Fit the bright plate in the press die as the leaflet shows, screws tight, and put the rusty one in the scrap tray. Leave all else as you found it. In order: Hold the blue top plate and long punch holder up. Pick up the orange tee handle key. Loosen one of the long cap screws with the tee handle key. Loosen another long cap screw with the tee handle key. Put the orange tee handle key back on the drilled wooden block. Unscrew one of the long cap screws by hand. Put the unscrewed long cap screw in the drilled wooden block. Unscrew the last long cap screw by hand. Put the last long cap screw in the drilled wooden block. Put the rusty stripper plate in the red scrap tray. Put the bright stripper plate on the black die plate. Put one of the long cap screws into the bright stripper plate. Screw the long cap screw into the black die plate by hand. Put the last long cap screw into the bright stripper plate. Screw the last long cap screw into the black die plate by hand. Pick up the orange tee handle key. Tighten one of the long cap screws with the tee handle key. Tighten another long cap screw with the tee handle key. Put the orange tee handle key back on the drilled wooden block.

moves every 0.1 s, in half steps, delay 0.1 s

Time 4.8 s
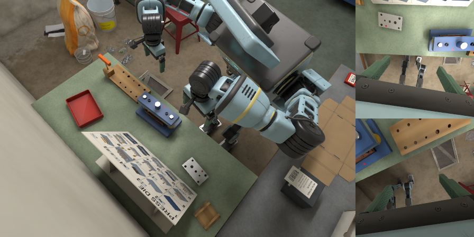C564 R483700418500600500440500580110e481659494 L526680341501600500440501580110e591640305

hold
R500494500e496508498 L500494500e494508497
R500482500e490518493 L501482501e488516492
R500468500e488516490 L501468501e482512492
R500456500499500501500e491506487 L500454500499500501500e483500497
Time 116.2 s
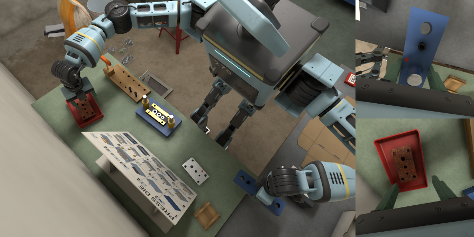C564 R410715371500600500583500556078e448656438 L589721279500600500436500423056e665654285

R599476468499498499500
R597486467499498499500
R599492463
R601496458500498500500e503492470
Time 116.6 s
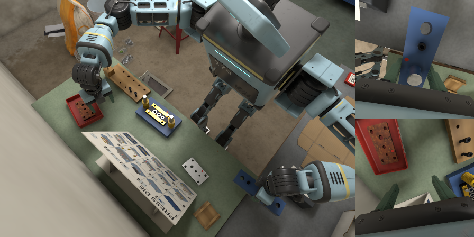C564 R435710362500600500582500558078e448653439 L589721279500600500436500423056e665654285

R599500457e504492463
R598502456499498499500
R595508455500496497500
R594510454
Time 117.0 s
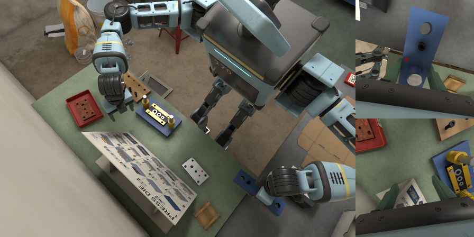C564 R457711352500600500581500559078e449653430 L589721279500600500436500423056e665653285

R594510451500498500500
R592512450
R591514448e524502429
R588514448499498499500
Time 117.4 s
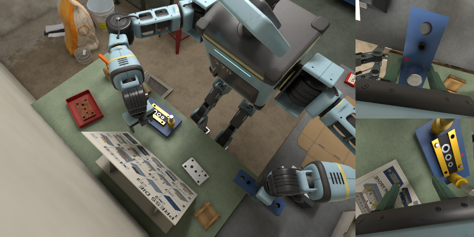C564 R475714342500600500580500560078e452654419 L589721279500600500436500423056e665653285

R587514447
R590516444500498500500
R588516442
R587518441499498501500
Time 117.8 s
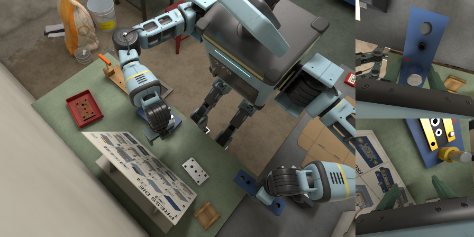C564 R495717329500600501579500561078e460656402 L589721279500600500436500423056e665654285

R583520439497496500500
R583518439
R582516438
R580518439500498500500
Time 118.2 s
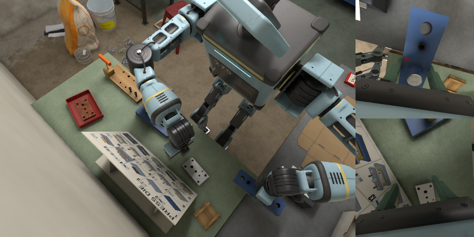C564 R516722314500600500578500562078e478660381 L589721279500600500436500423056e665654285

R576516441
R564510451497498500500
R546506468497498500500
R525502483
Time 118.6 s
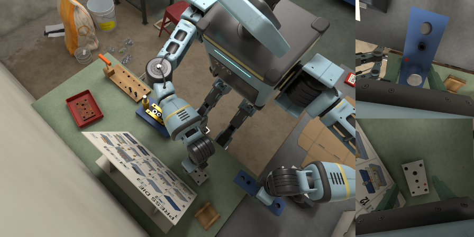C564 R530725303500600500577500564078e494662371 L589721279500600500436500423056e665654285

hold
R501498501
hold
hold
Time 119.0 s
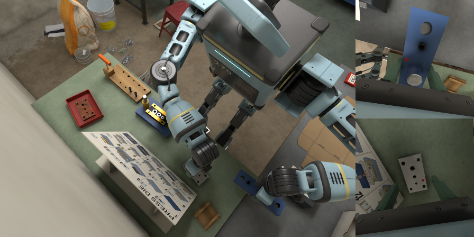C564 R532725302500600500577500564078e495662370 L589721279500600500436500423056e665654285

hold
R500508503
R499520501500498500500
R499532501
R500538503
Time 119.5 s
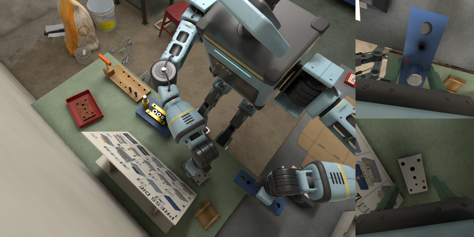C564 R531728301500600500577500564078e496665370 L589721279500600500436500423056e665654285

R500538503
R500532503
R500524503
R500518503
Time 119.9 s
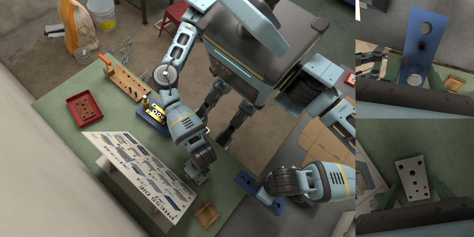C564 R531736301500600500577500564078e497669370 L589721279500600500436500423056e665654285

R500510503
hold
hold
R500498503500500500460
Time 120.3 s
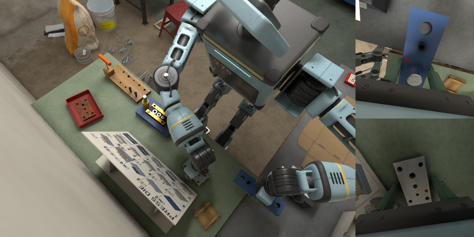C564 R531738301500600500577500564078e497670370 L589721279500600500436500423056e665654285

R500498503500500500460
R500498503500500500460
R500498503500500500460
R500498503500500500490
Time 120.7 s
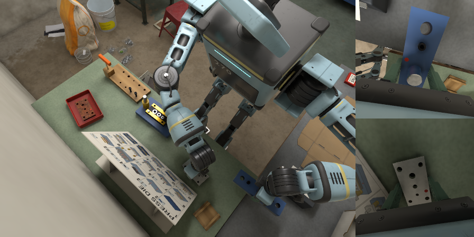C564 R531738302500600500577500564060e497670370 L589721279500600500436500423056e665654285

R500498503500500500490
R500498503500500500490
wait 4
R500496503
hold
hold
R500482503
R498464504
R494442511499498501500
R485426522499496501500
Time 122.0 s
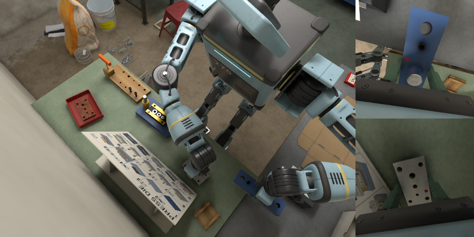C564 R531734302500600500576500565060e497668370 L589721279500600500436500423056e665654285

R467422541500496500500
R450428558500494497500
R437438567499494499500
R432442571500496500500
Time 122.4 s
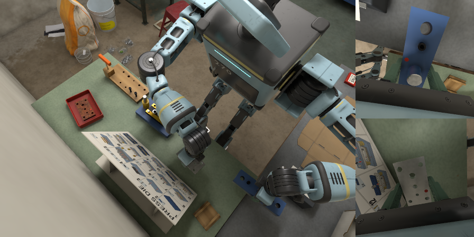C564 R521717313500600499573501568060e479658380 L589721279500600500436500423056e665654285

R431446572501496499500e428464567
R429450571500494500500
R429456574500494500500
R429462577503494500500
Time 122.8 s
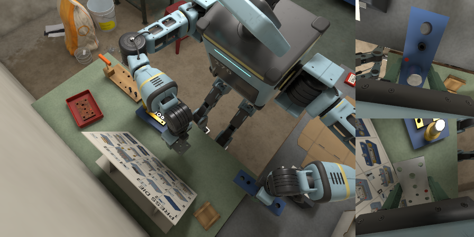C564 R505707328500600499571500571060e464651396 L589721279500600500436500423056e665653285

R432462580500494500500
R436468587500494500500
R447478596500496500500
R457488600500496500500
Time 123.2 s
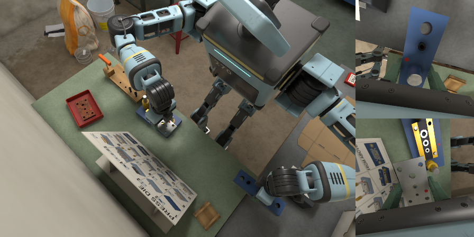C564 R492701347500600499568501574060e454649416 L589721279500600500436500423056e665653285

R477510598500494500500
R491534590503494500500e479514580
R501556559503494500500e490522545
R503566527500496500500e495532521
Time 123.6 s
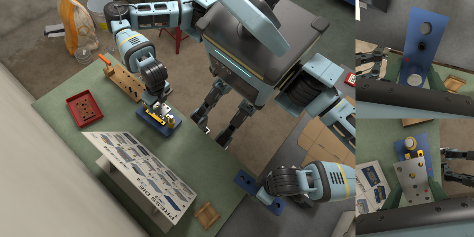C564 R488708364500600500564500577060e449652432 L589721279500600500436500423056e665654285

R502558511500496500500e500530506
R500538506500496500500e501518499
R500516503
hold
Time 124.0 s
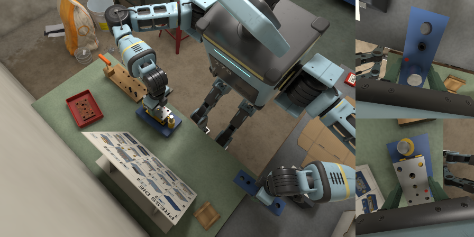C564 R488718366500600500562500578060e449657432 L589721279500600500436500423056e665654285

hold
hold
R501502501
R501508501
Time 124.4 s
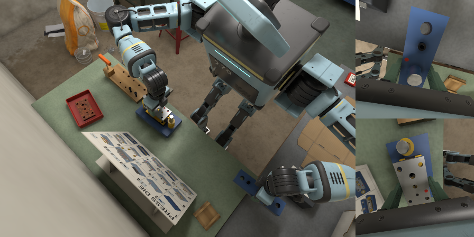C564 R489718365500600500562500578060e449657432 L589721279500600500436500423056e665654285

R500516503
R500520503501498501500
R500520503
R501514501500500500500
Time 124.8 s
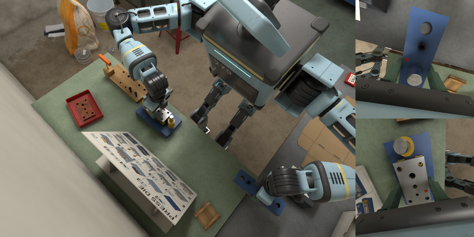C564 R488723365499600501562500579060e449660432 L589721279500600500436500423056e665654285

hold
R500498503
hold
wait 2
R501500504
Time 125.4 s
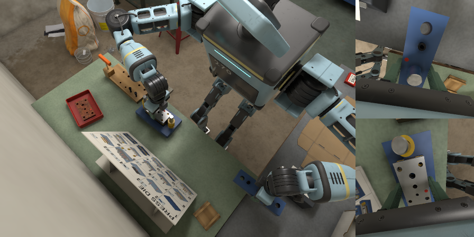C564 R488724365499600501562500579060e449660432 L589721279500600500436500423056e665654285

R501504504
R500506503
R500506503
R500508503
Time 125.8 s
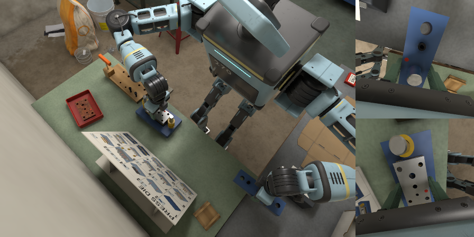C564 R489726365500600501562500578060e449661432 L589721279500600500436500423056e665654285

R500508503
R500506503
R500508503
R500496503
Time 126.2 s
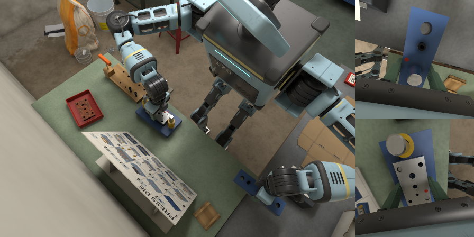C564 R489727365499600501562500578060e449662432 L589721279500600500436500423056e665654285

hold
hold
hold
hold
hold
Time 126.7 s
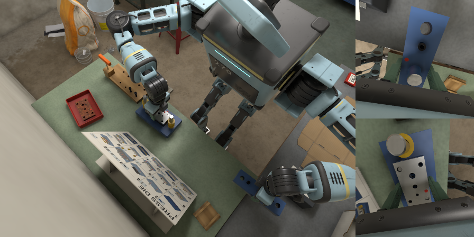C564 R489727365500600501562500579060e449662432 L589721279500600500436500423056e665654285

R500500503500500500516
hold
L500482503
hold
hold
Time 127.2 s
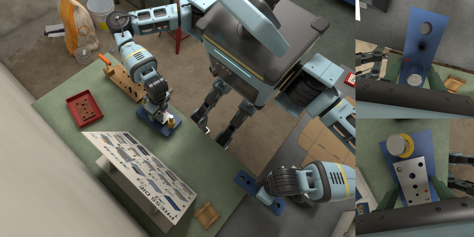C564 R489727365500600501562500579076e449662432 L589721279500600500436500423056e665654285

hold
R500484503
R500466503
R494450508499504501500
R485444519499508499460
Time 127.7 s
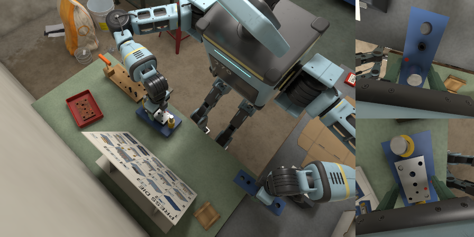C564 R488722365499600501562500578076e449659433 L589721279500600500436500423056e665654285

R460458540499514499460
R437480561500520500460
R424500574500522500463
R422512578500524500500e506498604
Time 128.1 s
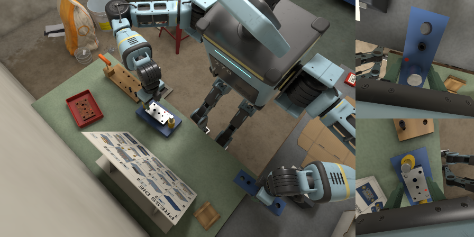C564 R478714375500600500571500570039e448657450 L589721279500600500436500423056e665654285

R428518572500524500500e512498592
R432518565500522500500e515502581
R450516549500516500500
R468510533500512500500
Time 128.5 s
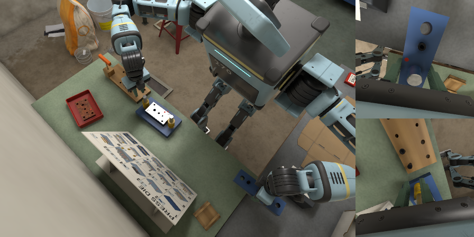C564 R463718390500600500582500557023e451657468 L589721279500600500436500423056e665654285

R485502516
hold
R500500503
hold
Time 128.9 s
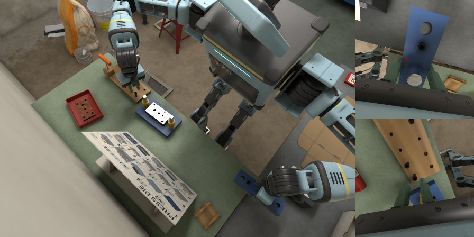C564 R460719392500600500584500554023e452657470 L589721279500600500436500423056e665654285

hold
hold
R501500501
R501502501
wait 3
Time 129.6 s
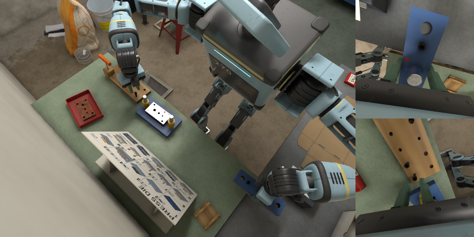C564 R460720392500600500584500554023e451657470 L589721279500600500436500423056e665654285

R500508503
R500518503
R500526503
R498530504
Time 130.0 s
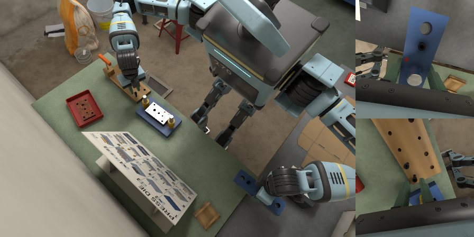C564 R460723392500600500584500554023e451658469 L589721279500600500436500423056e665654285

R498528504
R500520503
R500510503
hold
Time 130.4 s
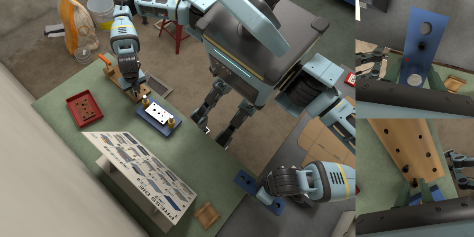C564 R460728392500600500584500554023e452660469 L589721279500600500436500423056e665654285

hold
R500500503500502500485
hold
hold
hold
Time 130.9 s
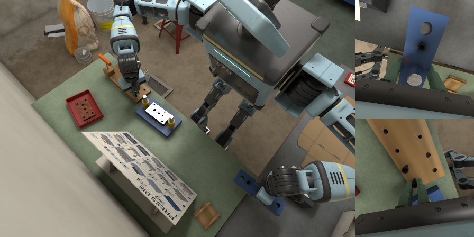C564 R460728392500600500585500553012e451660469 L589721279500600500436500423056e665654285

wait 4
R500492503500486500500
R501480501500470500500
R501464501499448499500
R500452503499428499500e500476503
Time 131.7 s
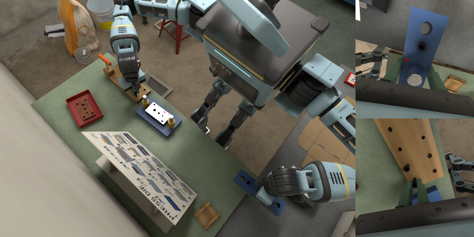C564 R460725392500600500575500566012e452659469 L589721279500600500436500423056e665654285

R504438499499416499500
R513428493500410500500
R523426487500406500500
R532432481500404500500
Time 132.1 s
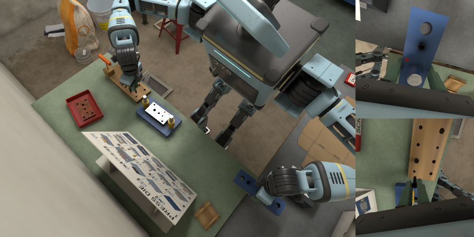C564 R462711391500600500519500598012e451653468 L589721279500600500436500423056e665654285

R541440473499406499500e491474464
R546450468499408499500e492474450
R552462465500406500500e491480443
R557480464500406500500e492490436
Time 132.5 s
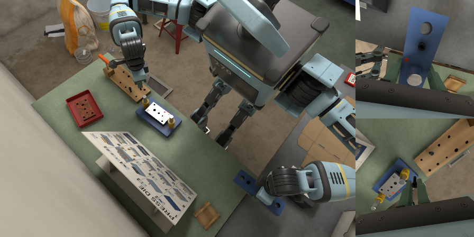C564 R471698384500600500449500586012e449648457 L589721279500600500436500423056e665654285

R554504467501406499500e494500438
R545524472499408499500e496510452
R530540483499412499500e498518466
R517546492499420499500
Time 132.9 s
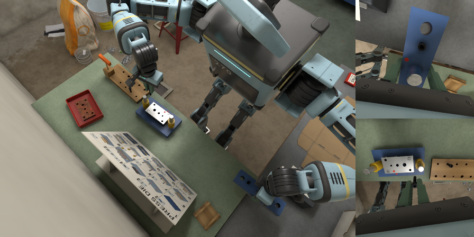C564 R481699377500600501408500540012e448649448 L589721279500600500436500423056e665654285

R509538497499440499500
R501522501500464500500
R500510503500482500500
hold
